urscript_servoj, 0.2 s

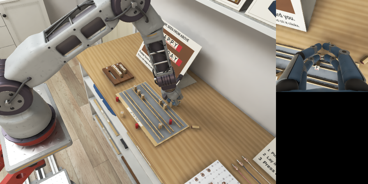R joints 10 55 105 111 11 -43, 837 -61 62, 42 11 -90, 26 -97 0, 1, tips 18 -8 147, 18 9 147, -18 13 148, -18 -14 147. Torso joints 540. Base. Camera 294 -554 834, 38 59 -72, 85 -53 1
servoj([0.1683, 0.9679, 1.8293, 1.9317, 0.1977, -0.7540])
rq_move(254)
set_thumb([0.018, -0.008, 0.147])
set_index([0.018, 0.009, 0.147])
set_middle([-0.018, 0.013, 0.148])
set_ring([-0.018, -0.014, 0.147])
set_torso([0.540])
set_base([0.000, 0.000, 0.0000])

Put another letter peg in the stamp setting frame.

servoj([0.1607, 0.9093, 1.8554, 1.7592, 0.1866, -0.5846])
set_thumb([0.018, -0.004, 0.146])
set_index([0.018, 0.004, 0.146])
set_middle([-0.018, 0.009, 0.146])
set_ring([-0.018, -0.010, 0.145])
